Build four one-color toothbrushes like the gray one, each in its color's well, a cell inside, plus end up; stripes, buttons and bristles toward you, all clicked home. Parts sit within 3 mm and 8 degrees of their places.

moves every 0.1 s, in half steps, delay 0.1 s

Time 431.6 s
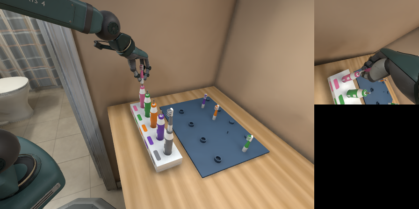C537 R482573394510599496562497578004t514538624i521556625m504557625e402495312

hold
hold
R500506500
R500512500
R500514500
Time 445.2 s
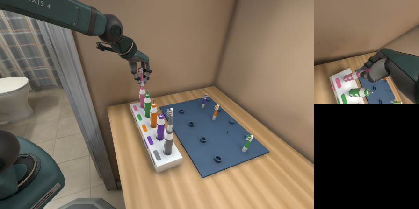C537 R483576394504600497567499574004t515536624i521555625m504555625e403495313

R503506497511524512500
R501502499506516508500
R501498499t500507498i500495498m500497499
R500498500t500503499i500498499m500499499
Rt500499500i500501500m500501500
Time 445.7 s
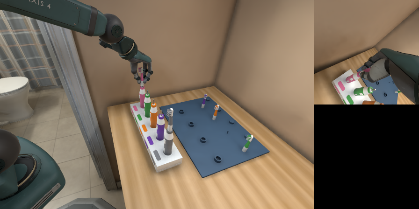C537 R483575393498600502575500566004t515536624i521555625m504555625e403496313

Rt500497500i500503500m500503500
Rt500496500i500504500m500504500
hold
Rt500499500i500503500m500504500
Rm500503500
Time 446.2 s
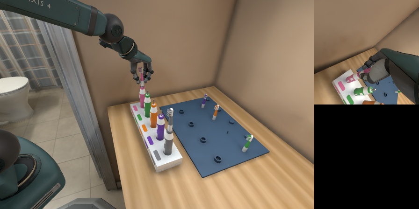C537 R483575393498600502575500566013t515532624i521560625m504559625e403495313

R500498500501500499500t500495500i500507500m500507500
R500492497508504497500t500491500i500511500m500511500
R498486496514508494500t500491500i500509500
R498482496518510492500
R498482496517508493500
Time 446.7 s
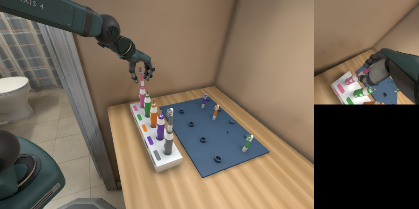C537 R483573393503599511578491562033t515523624i521571625m504571625e400495310

R500490497510506495500
hold
R500502500500500500500
hold
R500500500
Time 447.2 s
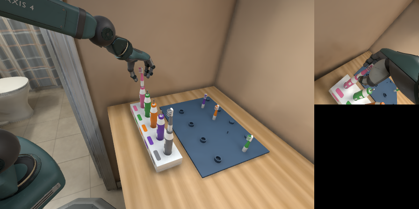C537 R483572393505599515579487560034t515522624i521571625m504572625e398495308

hold
R501506501500498497500t500492500i500508500m500508500
R502516504501494493500
R502524507501492487500
R502528507502490486500
R503528508502492486500
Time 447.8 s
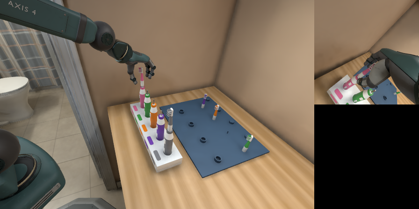C537 R483575394511598516575482563049t515515624i521579625m504579625e399495309

R503528508502492486500
R503524505501494490500
R500518503500496494500
R499516499
R499520499
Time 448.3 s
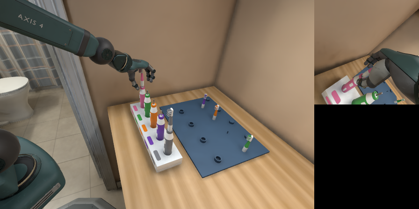C537 R484581396519597518569474567050t515515624i521579625m504579625e401495311

R500524500
R500530500
R499534499
R500532500
R497534500
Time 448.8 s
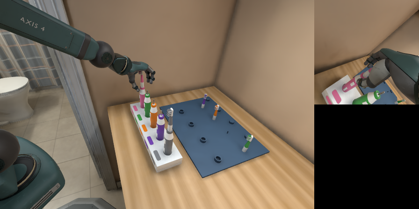C537 R484582396520596518569473567050t515515624i521579625m504579625e402495312

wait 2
R499534499
hold
R500530500
R499522501
R499512501
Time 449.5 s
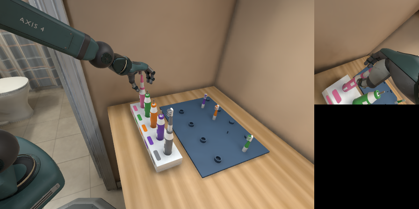C537 R484582395520596518569473567050t515515624i521579625m504579625e402495312

R499500501
R498488496496502507500
R497472489487502518500
R496456486483502519500
R497448492
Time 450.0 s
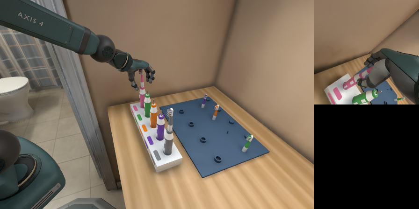C537 R483578394511599511572484568050t515515624i521579625m504579625e400495310

R501434499496500502500t500513500i500488500m500488500
R504410501496498499500
R512398505494494498500t500511500i500489500m500488500
R520402507491492495500t500502500i500498500m500499500
R538432512490490494500t500501500i500498500m500497500
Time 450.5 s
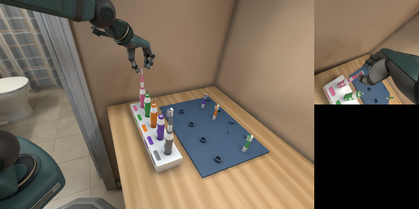C537 R485556393510599505570489571025t515527624i521567625m504567625e398495308

R555478517490490494500i500498500m500499500
R571520520488490492500t500504499i500496499m500497499
R582550522485488490500t500501500i500499500m500499500
R588564525484484488500t500504499i500498499m500498499
R589568526485484487500t500500501i499500500m500500501
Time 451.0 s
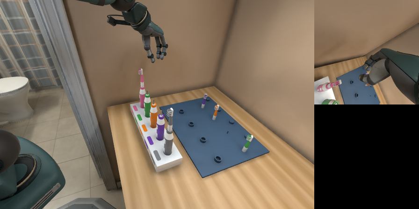C537 R502557399518598495561493579021t515528624i521564625m504565625e413497321

R589568523486482485500t500503500i500498500m500499500
R588566522485482484500t500499501i500502501m500501501
R589566523486482485500
R588566525488484484500t500498500
R585568522489486485500
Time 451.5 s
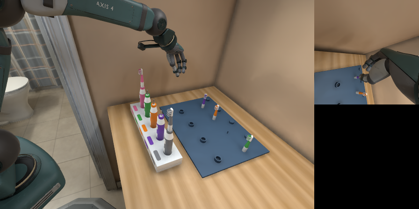C537 R526574405531594485547498588021t515529625i521565625m504565626e433507335

R583570518489488485500
R570566511492490488500
R550556504497496492500
R528536498500498494500
R511516497
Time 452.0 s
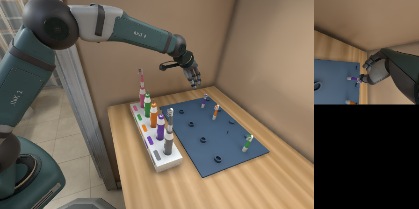C537 R544590409541589481540501592022t515528624i521565626m504565626e445517341

hold
hold
hold
R508516497500502500500
R517534493
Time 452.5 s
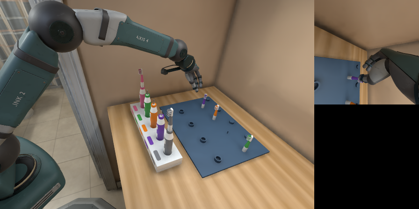C537 R545592409543589482539500592022t515528624i521565626m504565626e446518342

R523550489500504500500
R526556486500504500500
R526558486500504500500
R525556487500504500500t500501500i500499500m500499500
R519544490t500505499i500496499m500497499
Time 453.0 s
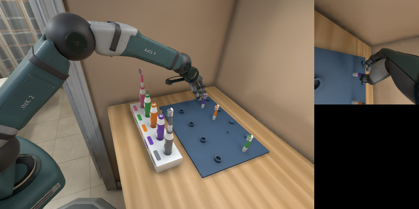C537 R552606405541589480543500590022t515528624i521565626m504565626e453526344

R514528494501502499500t500501500i500499500m500499500
Rt500504499i500497499m500498499
R501502499t500498500i500501500m500499500
Rt500502500i500498500
Rt500502501i500497501m500496501
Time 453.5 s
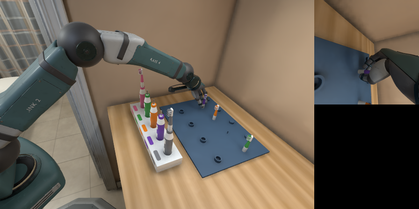C537 R554611404542589480544500590017t515531624i521563625m504563625e455528344

Rm500495500
Rt500503500i500495500m500495500
Rt500505500i500494500m500494500
Ri500494500m500495500
Rt500499500i500499500
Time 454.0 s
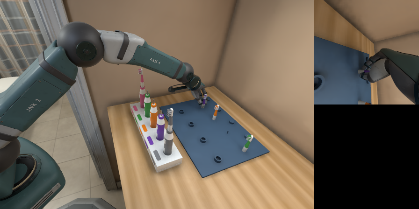C537 R554611404542589480544500590007t515535625i521557626m504556626e455528344

Rt500504498i500497498m500499498
Rt500506498i500496498m500499498
Rm500498499
hold
R501500499503506505500i499496499
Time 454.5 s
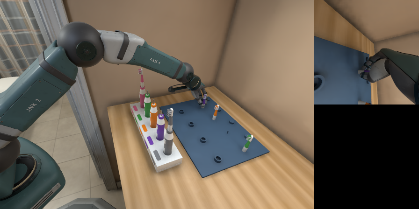C537 R554611404542589480544500590006t515535624i522556626m504556626e455528344

R503500500506514514500
R503500500510522519500
R504500498512524519500
R504500498514526518500
R504500498514526518500
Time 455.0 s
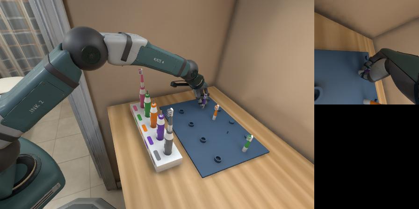C537 R555611404524596482560500580006t515535624i521556626m504556626e457530345

R504500498514526515500t501505499
R504498498514526515500
R503498497515526513500
R503500497515528513500
R503500497516528512500
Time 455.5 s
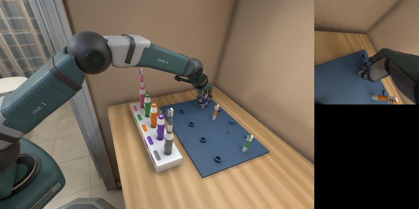C537 R555611404506599492578500562005t515536624i521556626m504556626e459532344

R503500497515526510500
R503500497516526509500
R503500497518528510500
R500500497513522506500
R499500499506510502500
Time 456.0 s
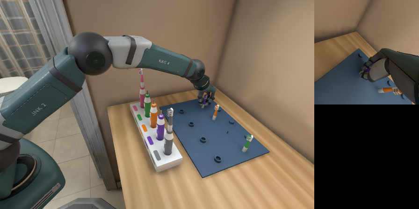C537 R555611404497600506591500542005t515536624i521556626m504555626e459532343

R500500500
R500500500500500500500
R500500500
R500500500504506501500
R500500497512518505500
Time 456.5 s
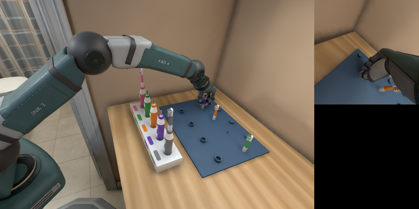C537 R555611404497600508592500539005t515536624i521556626m504555626e459532343

R500490497514520505500
R500474500
R490456491
R474446475500502500500
R456442453
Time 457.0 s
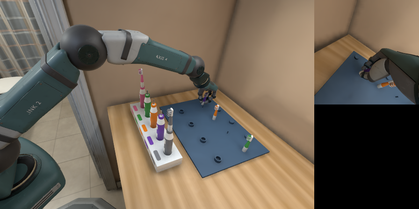C537 R554605403496599515595500531005t515536624i521556626m504555626e457528342

R440446438499504501500
R431450430499504501500
R429454429499506501500
R429456426500506500500
R429456426499506501500
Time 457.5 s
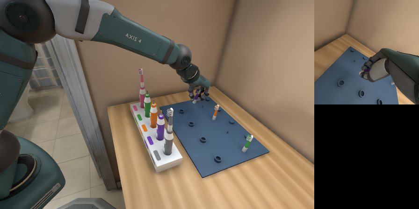C537 R535590383497599515597499526005t515536624i521556626m504555626e437507327

R429456426499506501500
R429456426499508501500
R429456426499508501500
R429456426499508501500
R429456426499508501500
